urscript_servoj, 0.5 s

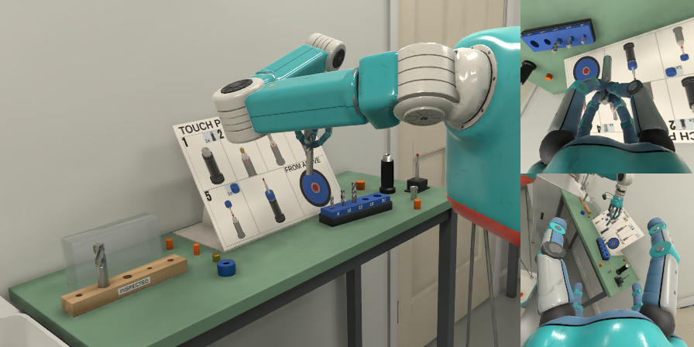R joints 16 37 20 117 -65 86 -122, 378 -257 309, 16 97 -17, 97 -19 -14, 126, tips 0 -73 123, 72 0 123, 0 72 123, -72 0 123. L joints 58 60 -42 107 65 -96 17, 518 304 209, 35 7 -93, -79 56 -26, 10, tips 0 8 121, 11 0 123, 0 -15 123, -11 0 123. Torso joints 516. Base. Camera -744 698 493, 94 -21 -26, -23 -97 -6
servoj([0.2760, 0.6525, 0.3436, 2.0358, -1.1370, 1.4946, -2.1365]) # right
rq_move(0) # right
set_thumb([0.000, -0.073, 0.123]) # right
set_index([0.072, 0.000, 0.123]) # right
set_middle([0.000, 0.072, 0.123]) # right
set_ring([-0.072, 0.000, 0.123]) # right
servoj([1.0193, 1.0420, -0.7325, 1.8697, 1.1315, -1.6765, 0.3042]) # left
rq_move(236) # left
set_thumb([0.000, 0.008, 0.121]) # left
set_index([0.011, 0.000, 0.123]) # left
set_middle([0.000, -0.015, 0.123]) # left
set_ring([-0.011, 0.000, 0.123]) # left
set_torso([0.516])
set_base([0.000, 0.000, 0.0000])

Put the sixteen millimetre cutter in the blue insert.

servoj([1.1936, 0.7049, -0.8581, 1.6198, 1.0335, -1.7173, 0.3800]) # left
rq_move(255) # left
set_thumb([0.000, -0.010, 0.109]) # left
set_index([-0.023, -0.004, 0.094]) # left
set_middle([0.000, 0.022, 0.092]) # left
set_ring([0.023, -0.004, 0.095]) # left
set_base([0.000, 0.000, -0.0001])
